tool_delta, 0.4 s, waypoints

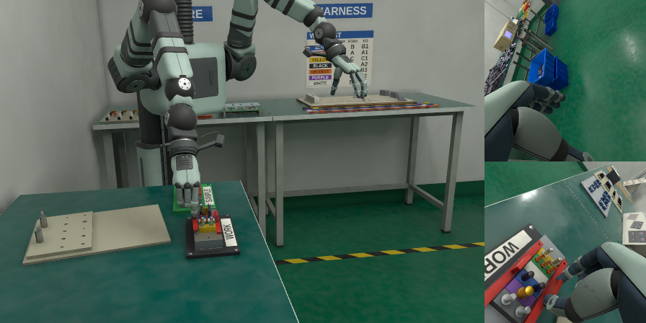R -111 353 870, 2 100 0, 12 0 -99, 10, tips 13 23 104, 13 53 105, 6 37 54, -8 36 48. L 311 180 1357, 0 100 0, -66 0 75, 81, tips 13 10 103, 18 -89 104, 3 -89 105, -11 -90 102. Base. Camera 416, -1 27 96, 100 3 0

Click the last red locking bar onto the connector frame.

R501500510500501500490t501507498i501493498m500500500r500500500 L500500500 B500500500
